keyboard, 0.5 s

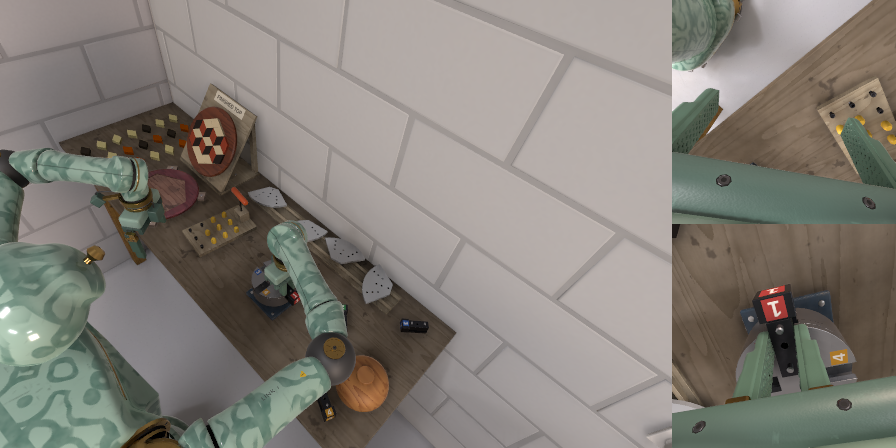R -40 886 540, 0 100 0, -69 0 -72, 20. L -397 800 620, -1 100 0, 11 0 99, 110. Base. Camera 992, 8 75 66, 99 -10 0

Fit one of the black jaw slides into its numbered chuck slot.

R> r3 s1 z15
